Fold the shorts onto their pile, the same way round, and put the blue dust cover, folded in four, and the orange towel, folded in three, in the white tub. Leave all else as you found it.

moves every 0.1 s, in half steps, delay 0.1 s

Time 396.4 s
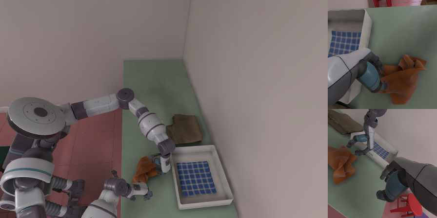C543 R484801385499600500596501526042t521527653i530590655m506590655e412761273 L507820448453577543443437552041t521473653i530412654m506411654e451743529

L492518502508502507500i500498500m500499500
L488512504505502506500t500502500i500498500m500498500
L487508506504500504500t500502500
L484504513i500499500e496492509
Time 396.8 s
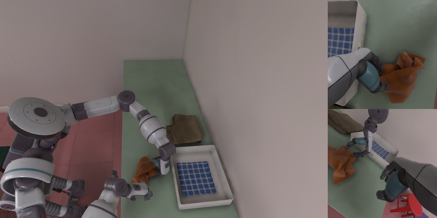C543 R484801385499600500596501526042t521527653i530590655m506590655e412761273 L505823448449572547447431550045t521475653i530409654m505409654e453745526

L481502516500500500500
L482500518
L481504516
L485502514
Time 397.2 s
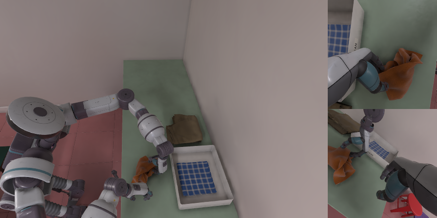C543 R484801385499600500596501526042t521527653i530590655m506590655e412761273 L501824452449572547447431549047t521476653i530408655m505408654e451744529

L489500510
L494500505
hold
hold
